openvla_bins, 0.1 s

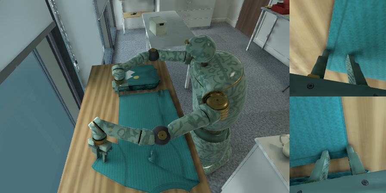R -167 -13 1210, 4 74 67, -99 11 -6, 35. L -227 320 849, -7 87 48, 90 27 -35, 35. Base. Camera 1617, -4 -74 -68

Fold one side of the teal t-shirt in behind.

128 128 128 128 128 128 81 128 128 128 128 128 128 82 128 128 128
